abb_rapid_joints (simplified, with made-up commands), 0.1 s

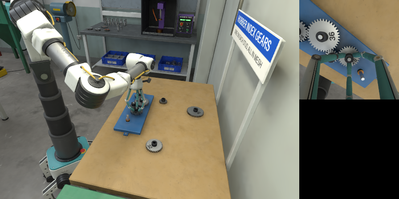R joints 26 59 -39 105 -121 90 -22, 415 -314 52, -1 -4 -100, -58 -81 3, 24, tips 0 -19 198, 16 9 200, -16 9 199. Torso joints 465. Base. Camera 22 -1080 694, 44 70 -56, 86 -52 3
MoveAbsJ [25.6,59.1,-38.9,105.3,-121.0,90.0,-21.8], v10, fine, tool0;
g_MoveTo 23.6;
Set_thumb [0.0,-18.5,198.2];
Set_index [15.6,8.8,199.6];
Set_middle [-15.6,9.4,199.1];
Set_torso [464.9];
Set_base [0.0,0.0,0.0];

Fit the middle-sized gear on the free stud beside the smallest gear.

MoveAbsJ [26.4,59.4,-38.5,106.1,-120.3,91.2,-21.5], v40, fine, tool0;
g_MoveTo 26.3;
Set_thumb [0.0,-20.5,198.2];
Set_index [16.6,9.8,199.6];
Set_middle [-17.6,10.4,199.1];
Set_base [0.1,-0.1,0.0];
